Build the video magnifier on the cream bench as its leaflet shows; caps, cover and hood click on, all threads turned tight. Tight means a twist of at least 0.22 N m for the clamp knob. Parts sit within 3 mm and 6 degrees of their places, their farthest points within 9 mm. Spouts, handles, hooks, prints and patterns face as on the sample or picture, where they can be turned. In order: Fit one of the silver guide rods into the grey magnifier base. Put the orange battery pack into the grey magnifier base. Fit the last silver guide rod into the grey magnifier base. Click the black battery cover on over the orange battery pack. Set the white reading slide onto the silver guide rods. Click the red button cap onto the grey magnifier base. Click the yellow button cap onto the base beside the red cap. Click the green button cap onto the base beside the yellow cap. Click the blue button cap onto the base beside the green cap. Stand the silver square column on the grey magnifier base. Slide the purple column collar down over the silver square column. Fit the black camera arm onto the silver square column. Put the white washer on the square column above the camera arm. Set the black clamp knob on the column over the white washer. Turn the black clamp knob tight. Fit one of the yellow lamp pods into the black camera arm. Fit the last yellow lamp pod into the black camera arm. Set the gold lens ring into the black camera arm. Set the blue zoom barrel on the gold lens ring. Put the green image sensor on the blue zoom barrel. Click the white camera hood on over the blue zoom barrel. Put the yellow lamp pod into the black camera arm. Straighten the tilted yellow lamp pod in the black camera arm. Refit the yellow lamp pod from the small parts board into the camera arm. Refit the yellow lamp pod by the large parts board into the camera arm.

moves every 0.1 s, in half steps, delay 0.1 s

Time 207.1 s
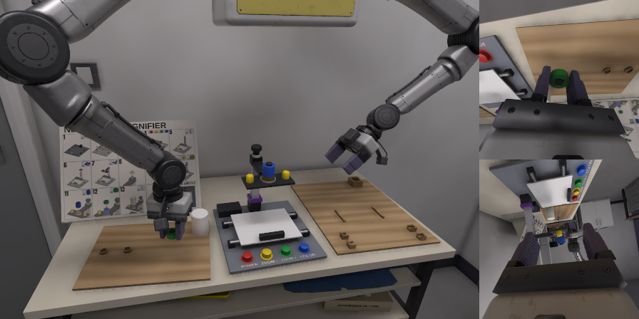C524 R570590446432570478529498404076e660502470 L460618403500600500401500512031e417508373

L579444544500486500500e542514484
L579444544500486500500e548518485
L576444543500486500500e558520483
L579444541500486500500e567520482
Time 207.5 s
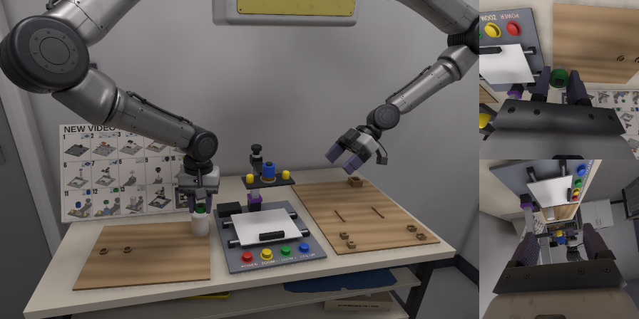C524 R570590447432570478529498404076e660502470 L477605412500600501400500500031e426511369

L579444541500486500500e575522487
L579442544500486500500e582522490
L579442544502486499500e588522493
L579444544503486501500e593520496
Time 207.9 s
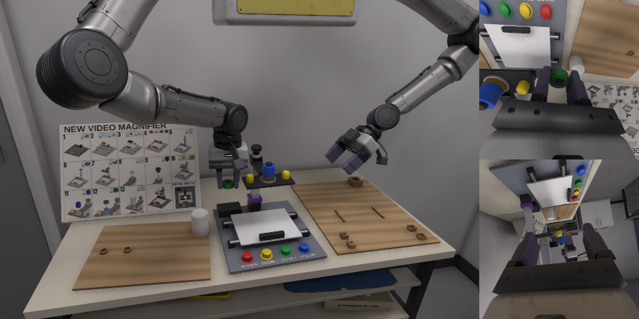C524 R570590446432570478529498404076e660502470 L494592422500600500401500490031e443516366

L578444542501486502500e597518501
L572448541500486500500
L565458537500486500500
L552482528500490500500
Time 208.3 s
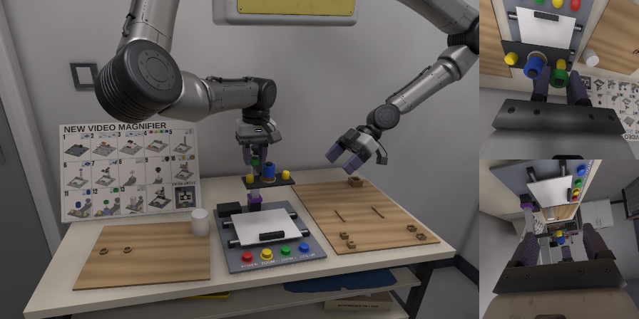C524 R570590446432570478529498404076e660502470 L511580431499600501402500479031e463520366

L539504523500494500500
L520518513
L507522503502498499500
L500514500
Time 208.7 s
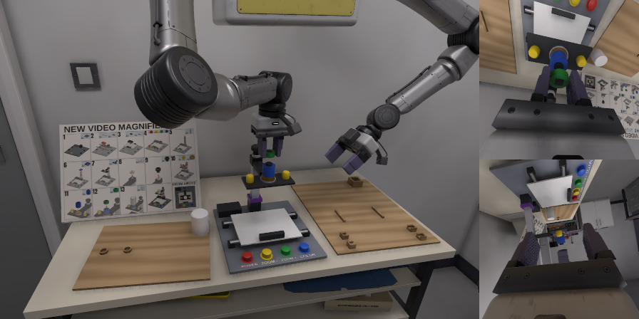C524 R571590447432570478529498404076e660502470 L520579436499600501404499473031e475522369

hold
L500500500
hold
hold
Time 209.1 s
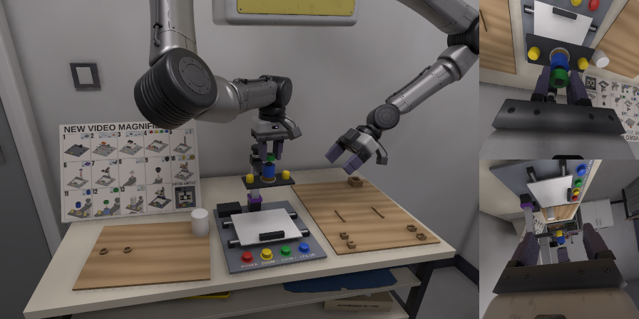C524 R570590446432570478529498404076e660502470 L520581436499600502404500473031e474522369

hold
L501510497498500501500
L501518497
L502520499
L500516500
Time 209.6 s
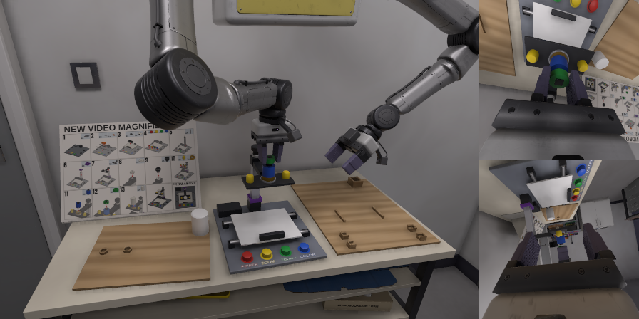C524 R570590446432570478529498404076e660502470 L520583436499600501404499473031e474523369

L500510500
hold
hold
hold
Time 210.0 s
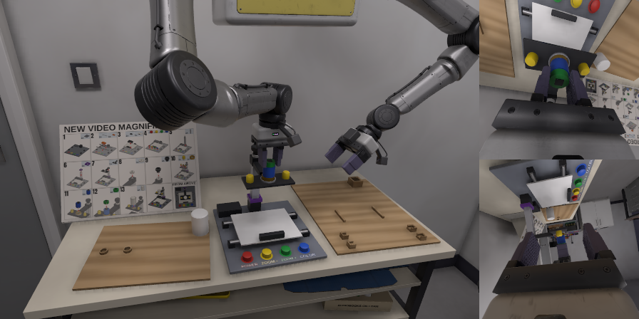C524 R570590446432570478529498404076e660502470 L520585436499600501404499473031e474523370

L500500500500500500511
hold
hold
hold
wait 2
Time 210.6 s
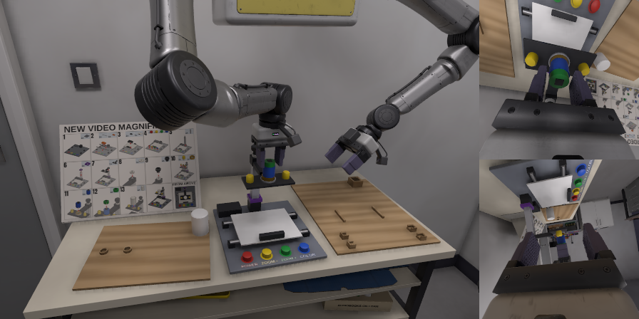C524 R570590446432570478529498404076e660502470 L520585436499600501404499473042e474523370

L500492500
L500480500
L491466501
L478454500e483492489
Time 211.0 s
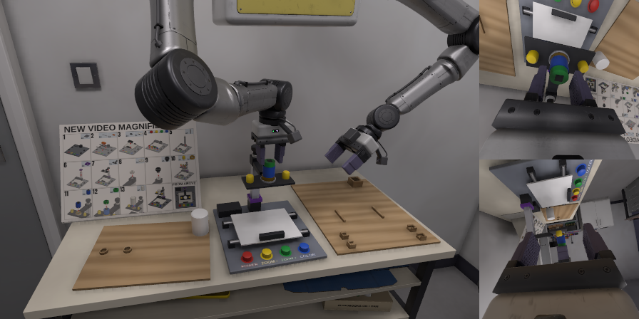C524 R570590446432570478529498404076e660502470 L520582436499600501404499473042e474523369

L454462499499502498525
L426486503
L408510505500502500500
L402526504500502500500
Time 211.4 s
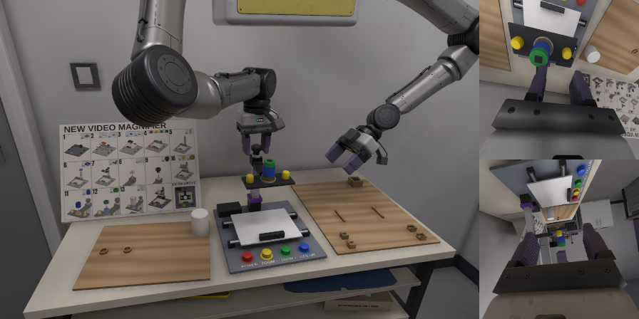C524 R570590446432570478529498404076e660502470 L508577436500600501403500474042e467521367

L404536503500502500500
L407540504500502500500
L414548504500502500500
L421562504
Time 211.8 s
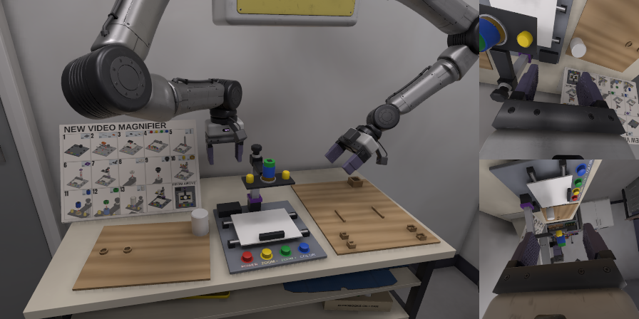C524 R570590446432570478529498404076e660502470 L487585437500600501403500475067e448520368

L433574503500502500500e443506526
L447584503e458514527
L461590502
L474592500
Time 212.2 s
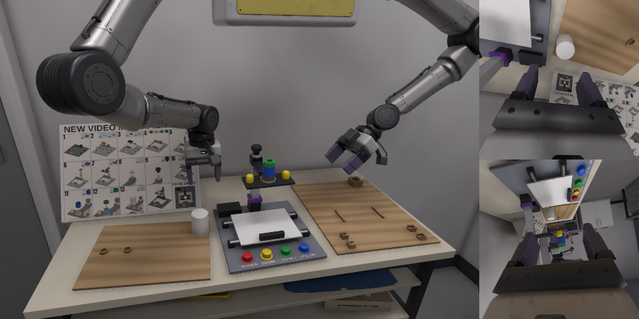C524 R570590446432570478529498404076e660502470 L473602438500600500403500476067e436521373

L486584500
L493568500
L496552498
L497536499
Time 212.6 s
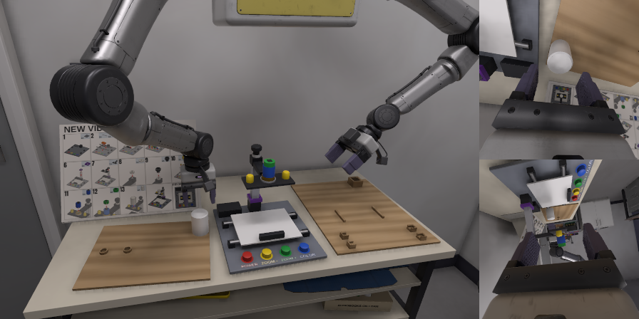C524 R570590446432570478529498404076e660502470 L470619437500600500403500476067e437526378

L500522500
L500510500
hold
hold
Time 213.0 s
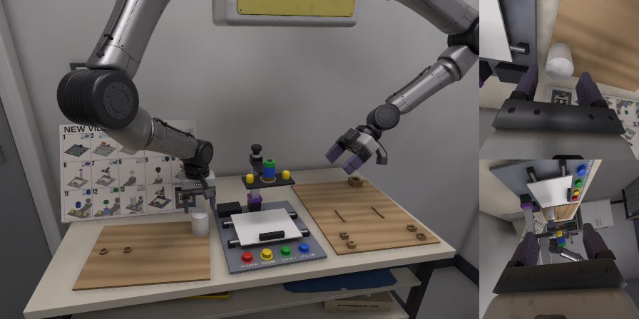C524 R570590446432570478529498404076e660502470 L470623437500600500403500476067e438529380

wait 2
R492490498 L500512500498502501500
R476482496502502499500 L500524500
R448482493502504499500 L500534500
R422488486502504499500 L499540498
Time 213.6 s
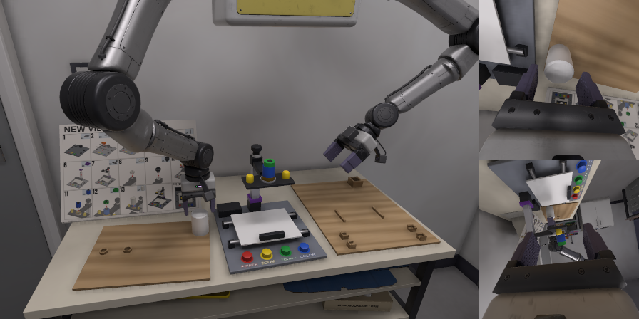C524 R568588446432570478529498404076e660503468 L470626438500600500403500477067e439530381

R405496486503506501500 L497534499
R403504487503506501500 L500522500500500500481
R417512487502504499500 L502510499
R437520491500504500500
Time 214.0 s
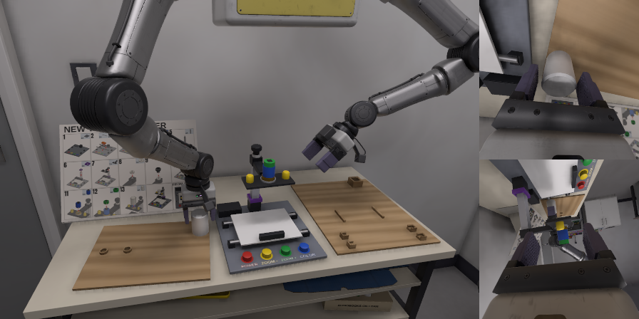C524 R549587443432571482525500403076e652514454 L470633437500600500403500477067e441533384

R455528493
R465534494 L500500500
R468536492
R468534492
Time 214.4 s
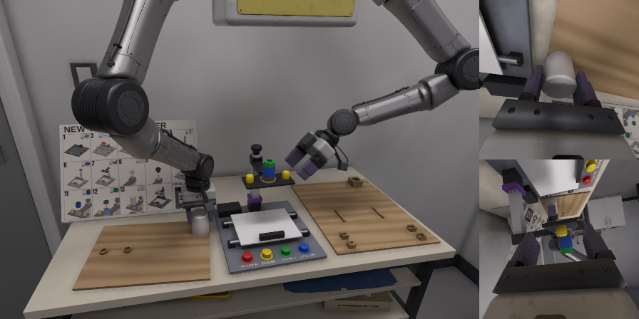C524 R538593441431571483523500403076e643524449 L470633437500600500403500477052e441533384

R474526493
R482518495 L500500500500500500494
hold
R498502501
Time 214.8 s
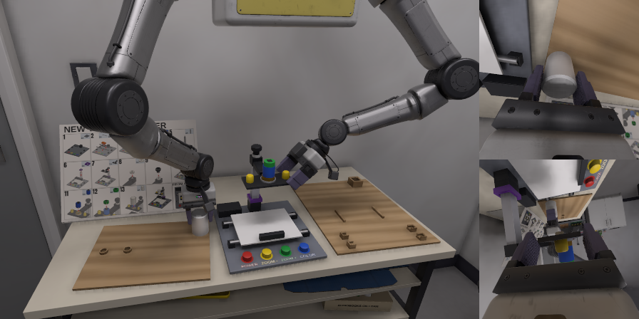C524 R532599440431571483523500403076e637529447 L470633437500600500403500477051e441533384

R500500500502500499481
hold
hold
hold
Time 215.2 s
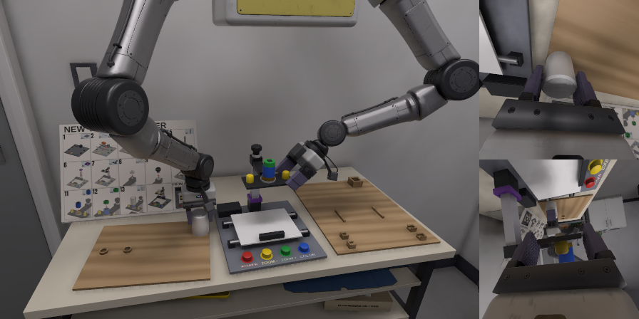C524 R532599440432571484523500403071e636529447 L470633437500600500403500477051e441533384

hold
hold
L498498501
R499500503500500500490 L498484501
L500464500
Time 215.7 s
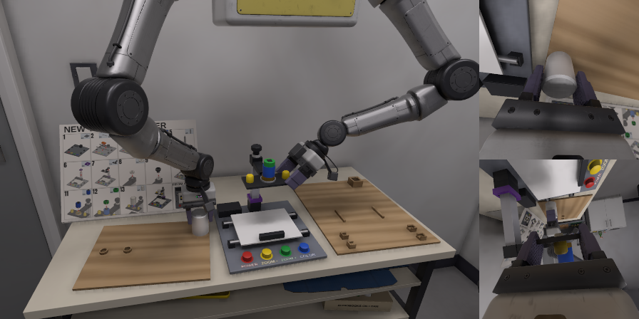C524 R532599440432571484523500403063e636529447 L470633437500600500403500477051e441533384

L503436501
L506414501e477468472
L513400501e479464471
L522394500
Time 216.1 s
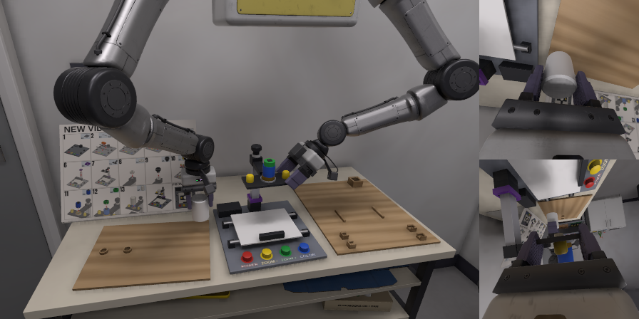C524 R532599440432571483524500403063e636529447 L470617437500600500403500477051e437527379

L533396500
L540400500
L555404500
L567412500
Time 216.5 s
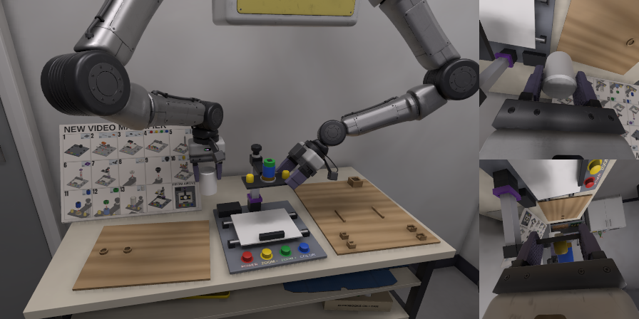C524 R532599440432571483524500403063e636529447 L478595437500600500403500477051e438521372

L578420499
L584428497
L587430498e579504489
L585432499501500502500e580500491
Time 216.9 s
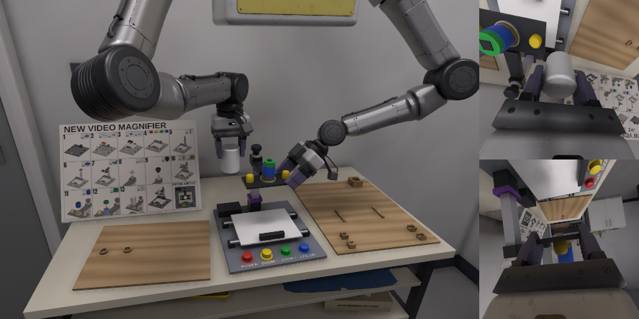C524 R532599440432571483524500403063e636529447 L495577437500600500403500477051e452520368

L585438499e584498493
L584450497
L573476498
L557502499
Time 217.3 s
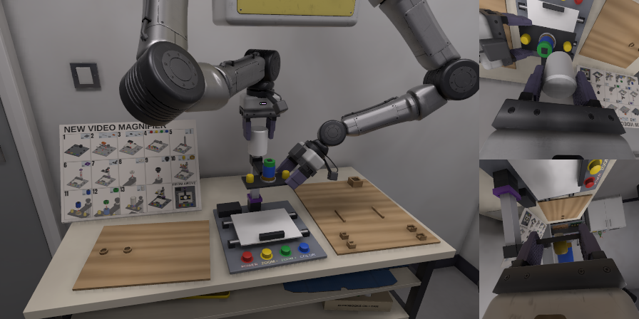C524 R532599440432571483524500403063e636529447 L514565436499600500403499477051e470520366

L532518501502500499500
L512522500
L502514499
hold
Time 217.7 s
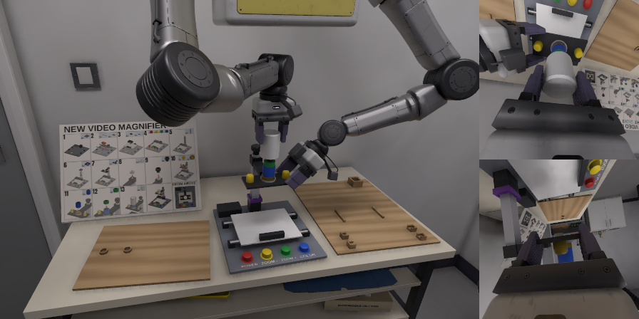C524 R532599440432571483524500403063e636529447 L520569436499600501403499477051e475520367

L498500501
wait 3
L500512500
L500524500
L500532500
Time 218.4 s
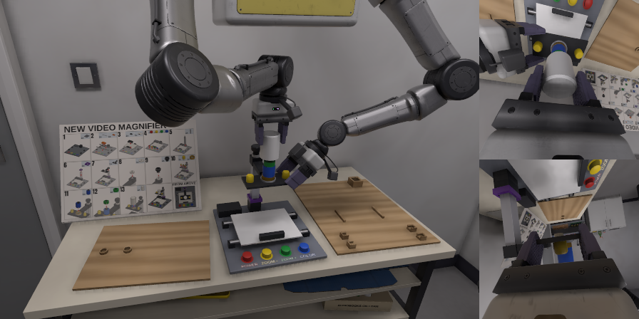C524 R532599440432571483524500403063e636529447 L520570436499600501403499477051e475521368

L498538501
L498542501
L498542501
L501536502e489514512
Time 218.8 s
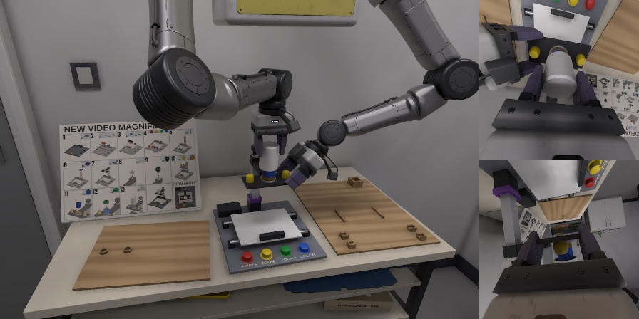C524 R532599440432571483524500403063e636529447 L520578436499600501403499477051e473523369

L501530502
L498520501
L500512500
L500508500
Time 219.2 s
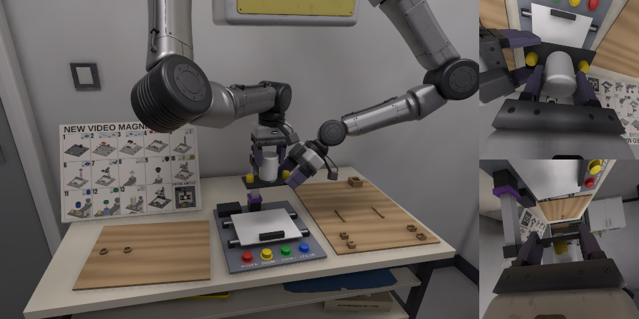C524 R532599440432571483524500403063e636529447 L520585436499600501403499477051e472525371

L501508502
hold
hold
hold
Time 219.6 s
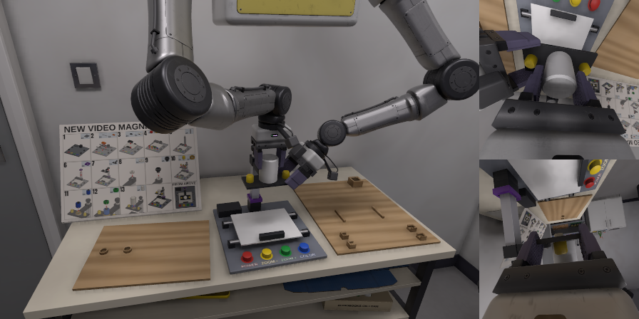C524 R532599440432571483524500403063e636529447 L520586436499600501403500477051e472525372

L498502501500500500511
hold
hold
L500500500
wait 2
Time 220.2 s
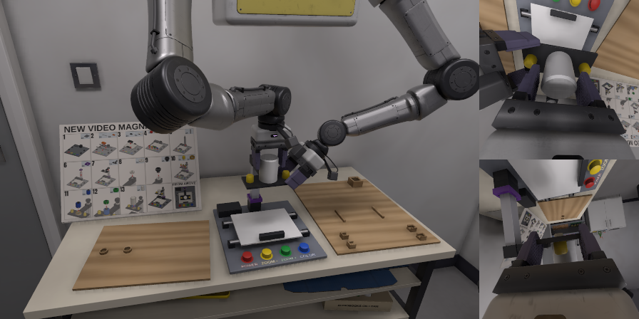C524 R532599440432571483524500403063e636529447 L520587436499600501403500477062e472525372

L498496501
L498488501
L500476500
L500466500
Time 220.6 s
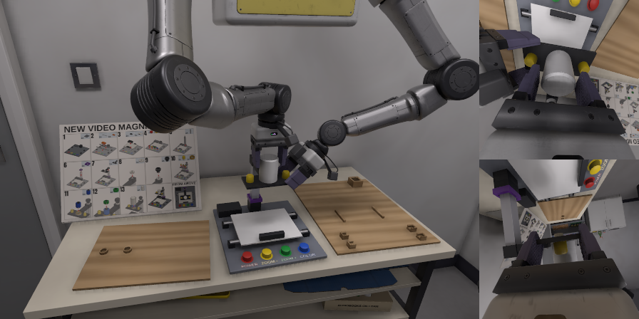C524 R532599440432571483524500403063e636529447 L520585436499600501403499477062e472525371

L500468500
L499478503
L499488503
hold
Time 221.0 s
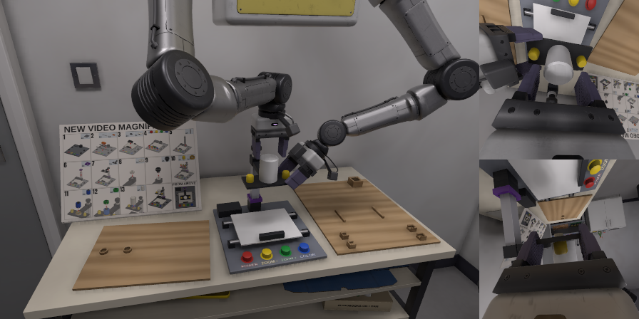C524 R532599440432571483524500403063e636529447 L520579436499600501403500477062e473523370

hold
L500500500500500500460
L498500501500500500460
L498500501500500500460
hold
L501500502500500500460
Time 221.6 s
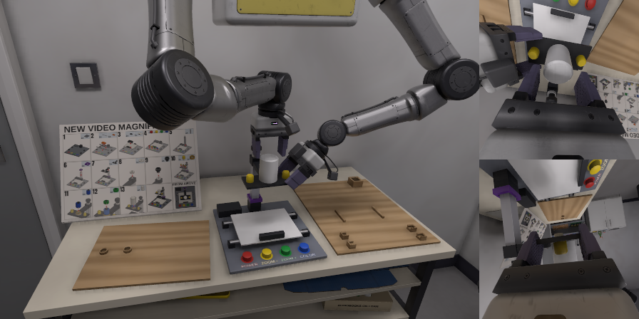C524 R532599440432571483524500403063e636529447 L519578436499600501403500477057e473523369

L501500502500500500460
L500500500500500500462
hold
hold
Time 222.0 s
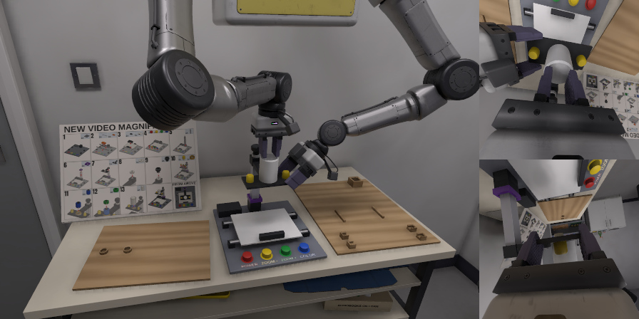C524 R532599440432571483524500403063e636529447 L520578436499600501403500477021e473523369

hold
hold
hold
hold
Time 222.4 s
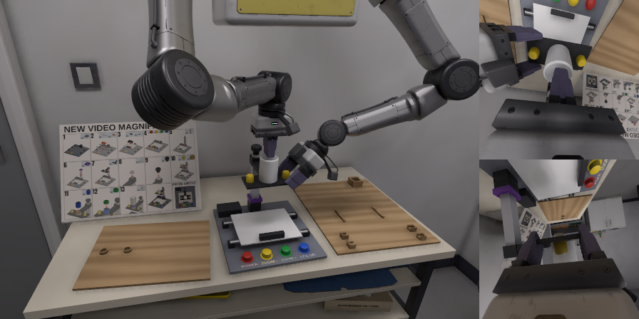C524 R532599440432571483524500403063e636529447 L520578436499600501403500477000e473523369

L501506502
L501514502
L498516501
L498514501
L498520501
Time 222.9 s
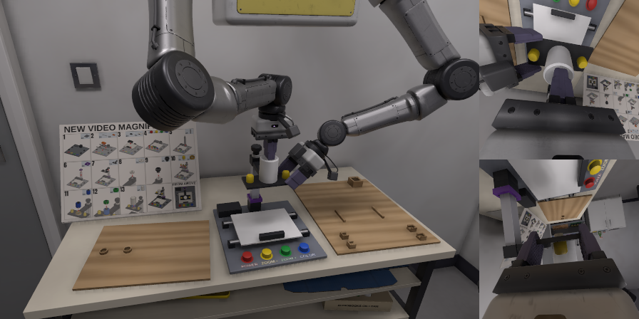C524 R532599440432571484524500403063e636529447 L520580436500600501403500477000e473523370

L498524504
L498528504
L498532504
L496532505
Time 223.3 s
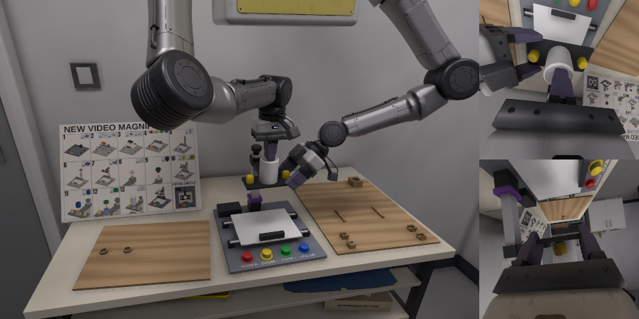C524 R532600440431571484524502403063e636529447 L520581436500600502403500477000e473523370

L496530505497500499500
L496526505
L496520505
L497510507
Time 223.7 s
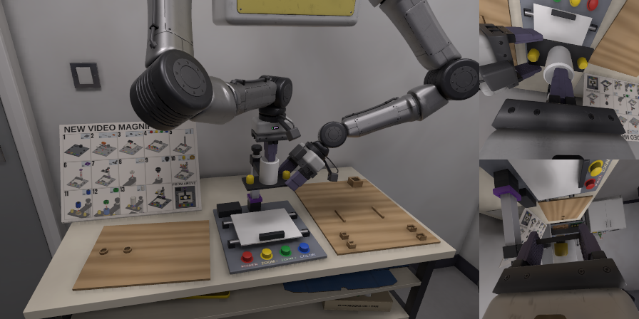C524 R532600439431571485523502403063e636529446 L520581435500600502403500477000e472523370

L498502504
R499498503 L498492504
L498484501
L500480500
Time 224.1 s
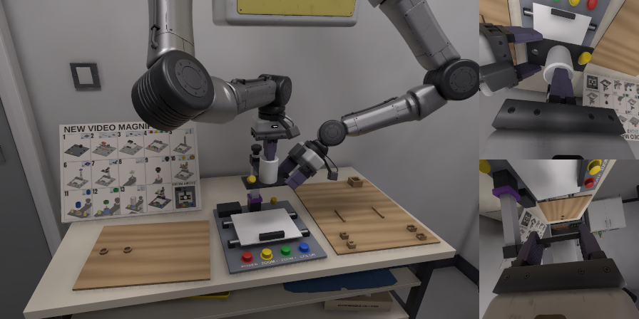C524 R532599440432571483524500403063e636529447 L520580436499600501403500477000e473523370

L500484500
hold
L500496500
Le495504503
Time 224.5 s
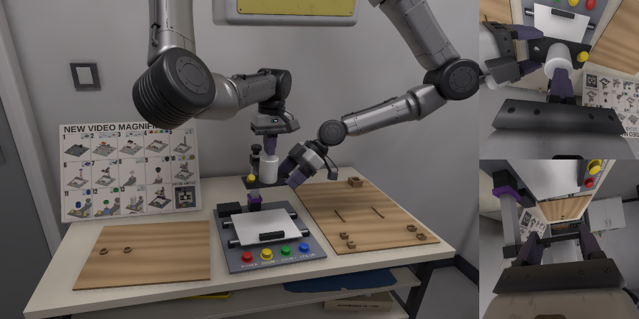C524 R532599440432571483524500403063e636529447 L520577436500600501403500477000e474522369

hold
hold
hold
hold
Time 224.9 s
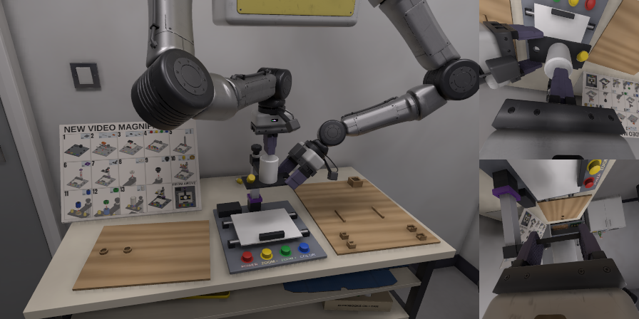C524 R532599440432571483524500403063e636529447 L520576436500600501403500477000e473523369

hold
hold
hold
hold
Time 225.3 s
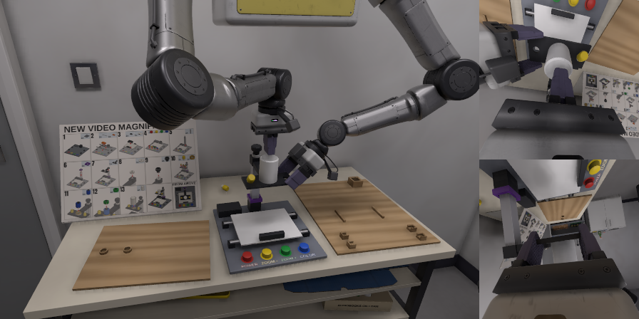C524 R532599440432571483524500403063e636529447 L520576436500600501403500477000e473523369

hold
hold
hold
hold
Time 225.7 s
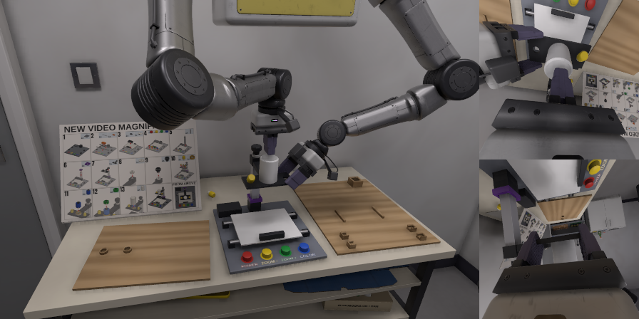C524 R532599440432571483524500403063e636529447 L520576436500600501403500477000e473523369

hold
hold
hold
hold
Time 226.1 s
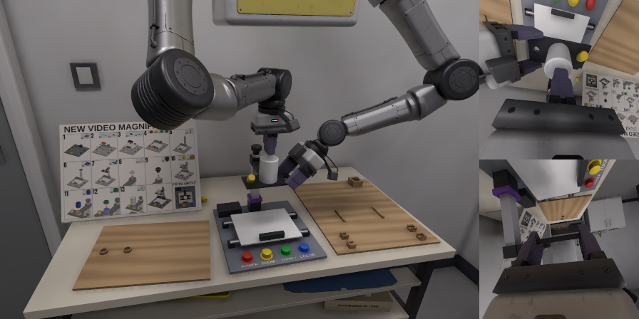C524 R532599440432571483524500403063e636529447 L520576436500600501403500477000e473523369

R499500503500504500500 L499490498
R497498502498506501500 L497478492500500500540
R495498503498508501500 L491470472500500500540
R497498502500508500500 L483470452500500500540e452474474
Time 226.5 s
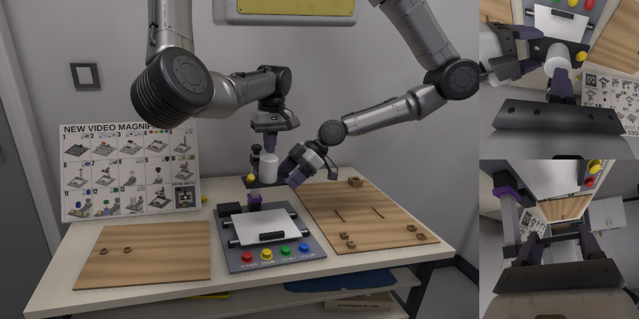C524 R532599440432571483523499403063e636529447 L519574435500600501403500477000e473522368

R497500502500506500500 L476474430500500500540e408484484
R499500503500506500513 L471480419500500500540e392482489
L470482414500500500540e392478496
L472482418500500500540e399482506
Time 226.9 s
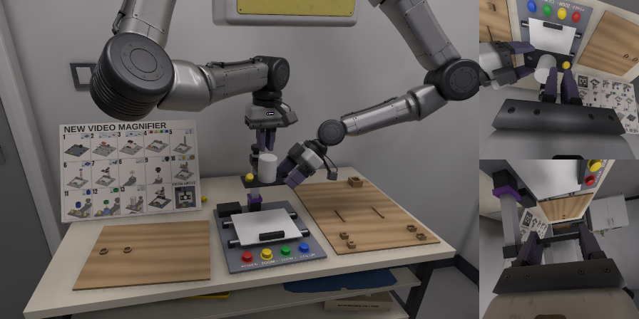C524 R531599440432571484521498402063e636529445 L514568421500600501403500477015e456517364

L476486430500500500540e421478504
L481488441500500500540e445480503
L488492460500500500540e461490506
R501500502500500500500 L491496479498500501540e477500508
